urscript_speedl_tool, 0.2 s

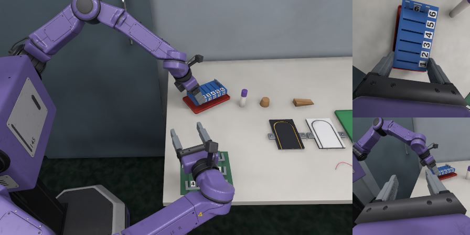R 6 562 479, -30 -2 95, 95 1 30, 70. L 49 690 787, 36 91 19, 47 0 -88, 82. Camera 746, -3 72 69, 100 4 0

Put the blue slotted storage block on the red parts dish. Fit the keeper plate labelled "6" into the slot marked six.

speedl(in_tool([0.000, 0.000, 0.000, 0.00, 0.00, 0.00]), a=5) # right
rq_move(66) # right
speedl(in_tool([-0.001, -0.001, 0.003, 0.01, 0.00, -0.02]), a=5) # left
rq_move(61) # left
